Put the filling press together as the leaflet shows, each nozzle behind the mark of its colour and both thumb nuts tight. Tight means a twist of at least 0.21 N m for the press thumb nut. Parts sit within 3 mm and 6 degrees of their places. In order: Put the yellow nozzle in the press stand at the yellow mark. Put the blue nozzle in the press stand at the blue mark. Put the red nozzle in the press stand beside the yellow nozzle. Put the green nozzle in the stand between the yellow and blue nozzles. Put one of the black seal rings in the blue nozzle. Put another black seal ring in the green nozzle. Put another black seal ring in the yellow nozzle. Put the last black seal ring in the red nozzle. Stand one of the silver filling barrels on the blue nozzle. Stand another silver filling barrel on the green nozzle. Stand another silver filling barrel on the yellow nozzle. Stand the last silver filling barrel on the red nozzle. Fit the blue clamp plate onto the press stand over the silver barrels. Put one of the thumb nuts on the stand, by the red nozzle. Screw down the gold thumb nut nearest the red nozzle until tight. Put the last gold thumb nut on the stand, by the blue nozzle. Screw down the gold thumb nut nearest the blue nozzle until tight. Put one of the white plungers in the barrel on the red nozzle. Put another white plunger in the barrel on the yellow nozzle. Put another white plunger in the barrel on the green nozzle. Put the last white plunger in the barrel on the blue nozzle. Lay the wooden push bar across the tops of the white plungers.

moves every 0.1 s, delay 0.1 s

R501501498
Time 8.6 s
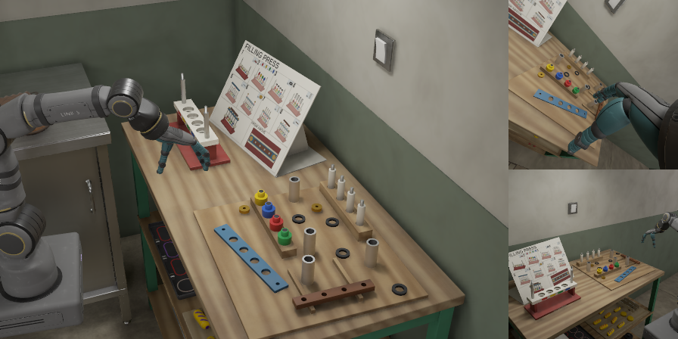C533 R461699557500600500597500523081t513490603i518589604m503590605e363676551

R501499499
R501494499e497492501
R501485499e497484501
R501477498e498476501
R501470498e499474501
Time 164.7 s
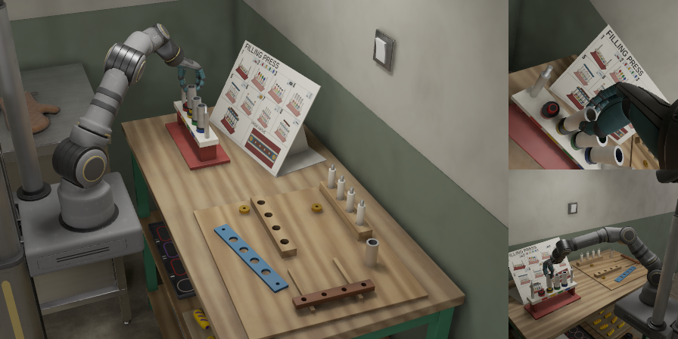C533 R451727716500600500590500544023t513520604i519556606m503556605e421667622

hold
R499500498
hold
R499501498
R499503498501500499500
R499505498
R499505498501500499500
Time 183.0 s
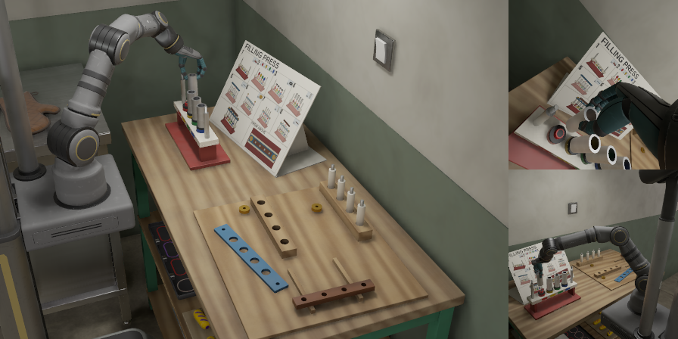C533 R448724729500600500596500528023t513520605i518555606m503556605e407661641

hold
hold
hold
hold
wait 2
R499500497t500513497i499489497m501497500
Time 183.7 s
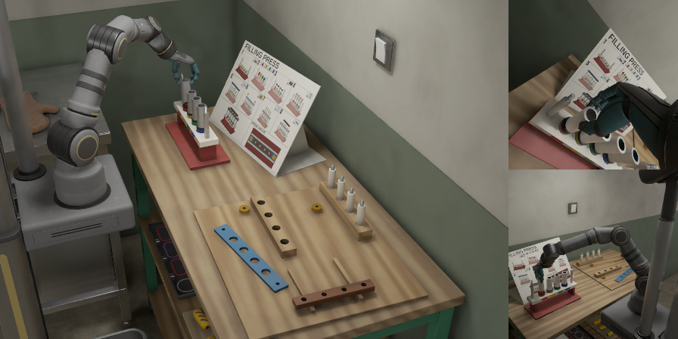C533 R446727729500600500596500528023t513520605i518555606m503556605e407661641

hold
hold
hold
R502501496502500499500
R503503495504500499500
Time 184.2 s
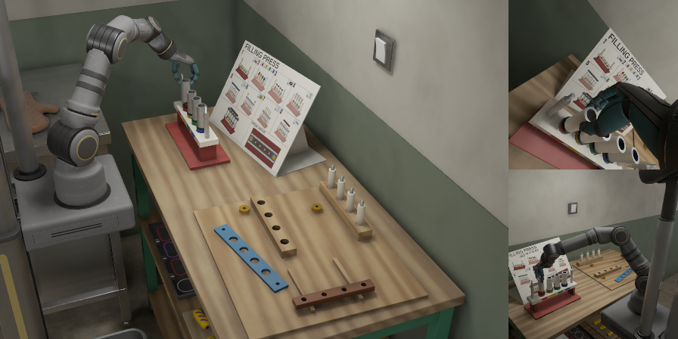C533 R446727729500600500596500528023t512520605i518555606m504556606e407661641

R503504495
R502504496
Rt502513497m500496498
R500503498
R499504498
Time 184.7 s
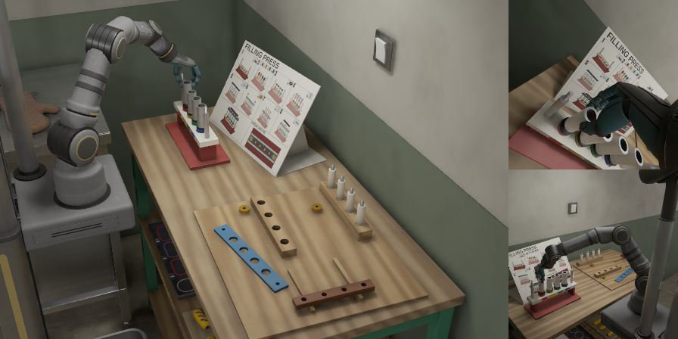C533 R447729728501600503596498528023t512520605i518555606m504556605e407660640

R499505498
R499506498
R499506498
hold
hold
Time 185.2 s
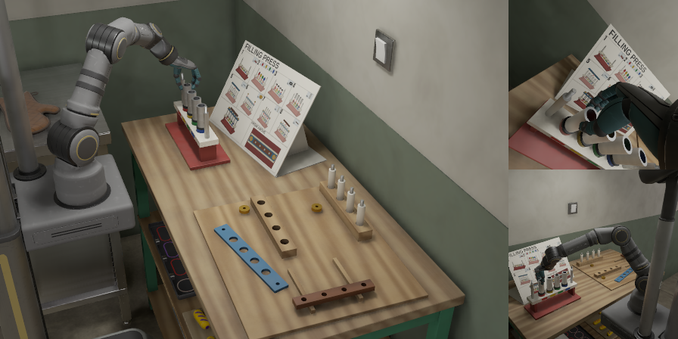C533 R447731728501600503596498528023t512520605i518555606m504556605e407661640

Rt503514497i499490497
hold
hold
Rt501507499i499495499m500498500
Rt499500500i501500500m500501500
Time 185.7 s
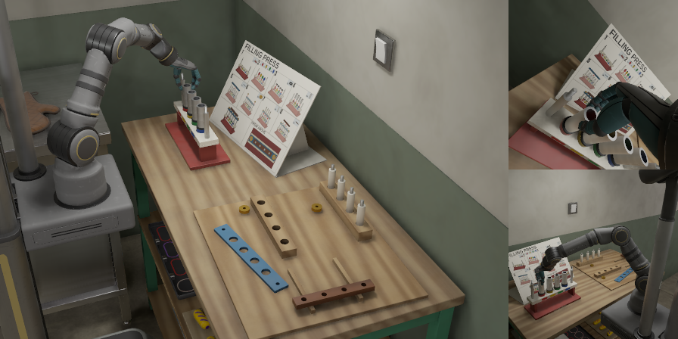C533 R447731728501600503596498528023t513520605i518555606m504556605e407661640

Rt499499500i500501500
Rt499499500i500501500m500502500
Rt500498500i500502500m500502500
Rt500498500i500503500m500503500
Rt500493499i500510499m500508500
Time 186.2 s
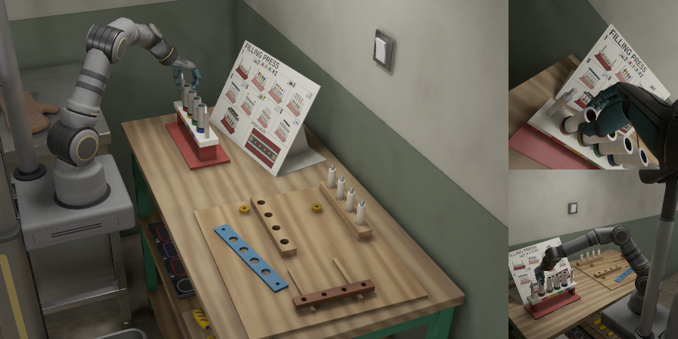C533 R447731728501600503596498528029t512517605i518558606m504559605e407661640

Rt500493499i500510499m500509500
Rt500495499
hold
hold
hold
R500495497
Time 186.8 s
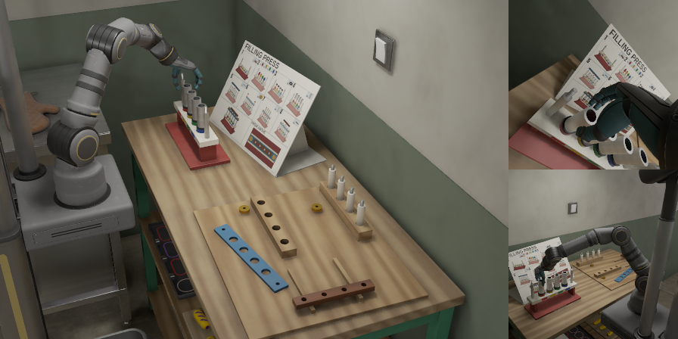C533 R447731728501600503596498528044t512511604i518568605m504568606e407661640

R500484497
R503475488500499500500
R507470474500498500500
R512472458500498500500
R516477446500497500500
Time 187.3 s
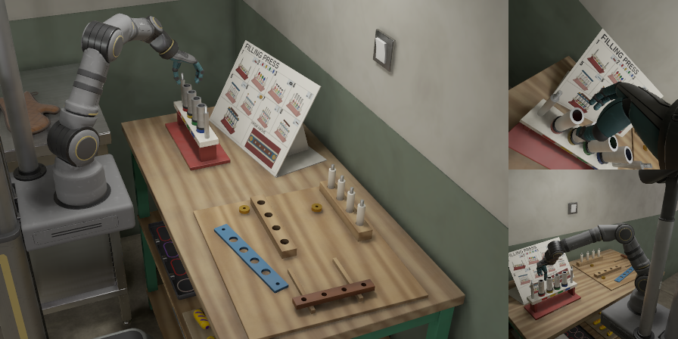C533 R449722722501600504596498530045t512511604i518568605m504568606e404656633

R518482439499497500500
R519485435499497500500
R519486435499497500500
R519487434
R520489435499497500500
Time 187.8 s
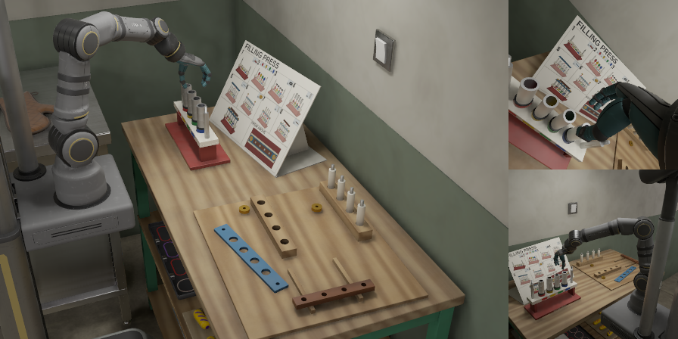C533 R457715696501600503594498534045t512511604i518568605m504568606e392649616

R520491434499497500500
R520494434499497501500
R520498433499497501500
R520502434499497500500
R519507434499497500500
